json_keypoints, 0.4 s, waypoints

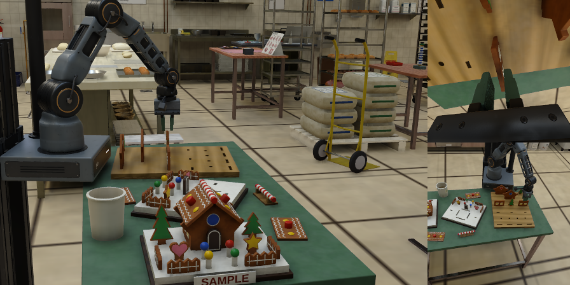R 378 278 113, 1 0 -100, -99 -10 -1, 19. Base. Camera 551 -1713 559, 0 97 -25, 100 0 1
{"arm": {"points": [376.7, 278.7, 233.1, 397.1, 280.4, 113.3, 358.2, 276.4, 113.0]}, "base": [0.0, 0.0, 0.000]}

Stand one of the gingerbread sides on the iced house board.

{"arm": {"points": [376.3, 277.8, 194.7, 394.3, 279.6, 74.9, 360.4, 276.1, 74.6]}}
